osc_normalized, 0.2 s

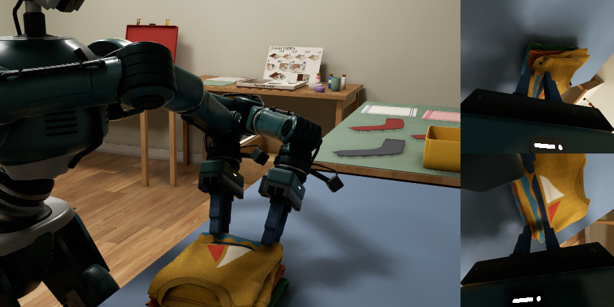R 376 63 881, 18 -54 -82, -6 -84 54, 25. L 477 63 878, -8 -53 -84, 2 -85 53, 26. Base. Camera 749 -758 1262, -38 89 -25, 92 40 1

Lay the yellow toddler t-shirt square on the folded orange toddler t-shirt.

[-0.001, 0.038, 0.029, 0.052, -0.005, 0.000, 0.54, -0.001, 0.039, 0.028, 0.064, 0.000, 0.007, 0.53, 0.000, 0.000, 0.000]
